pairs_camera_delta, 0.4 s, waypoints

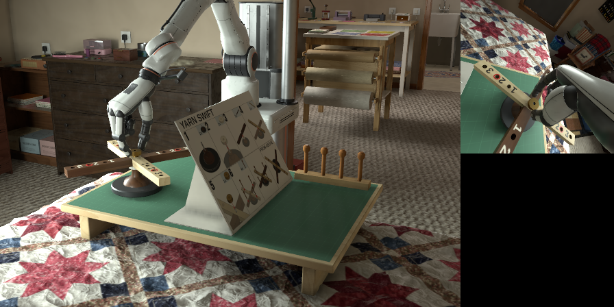R -274 -18 1541, 3 94 33, -78 23 -58, 17, tips 12 40 176, 33 93 178, 9 64 99, -14 59 88, -31 57 80. Base. Camera 1348, 0 -95 -30

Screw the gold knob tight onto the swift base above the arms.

position x=+0 y=-1 z=+0 rotation rx=-0.1 ry=+0.5 rz=+0.3 grip=-17 thumb thumb_x=-2 thumb_y=+19 thumb_z=-1 index index_x=+4 index_y=-19 index_z=-3 middle middle_x=+0 middle_y=+0 middle_z=+0 ring ring_x=+0 ring_y=+0 ring_z=+0 little little_x=+0 little_y=+0 little_z=+0
